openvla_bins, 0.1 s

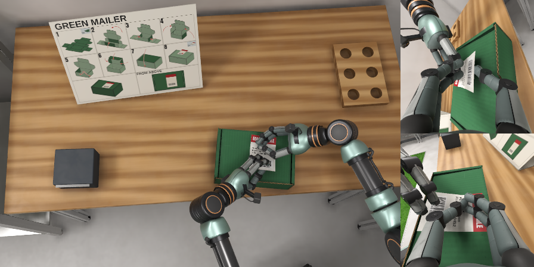R 184 31 1253, -83 15 54, 8 -92 38, 0, tips 0 -7 145, 12 3 146, -12 0 144. L 178 95 1218, 69 -40 61, -5 81 59, 17, tips 0 20 145, 12 -15 147, -12 -14 146. Base. Camera 1322, 0 -29 -96

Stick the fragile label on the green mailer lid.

128 128 128 128 128 128 0 128 128 128 128 128 128 128 128 128 129 127 130 110 126 129 31 128 128 128 128 128 128 128 128 128 128 128 128
